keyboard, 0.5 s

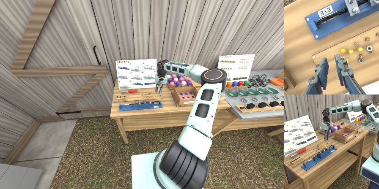R 154 636 636, 0 100 0, -100 -1 7, 19. Base. Camera 725, 0 73 69, 100 0 0

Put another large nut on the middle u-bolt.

> d27 f29 w18 q4
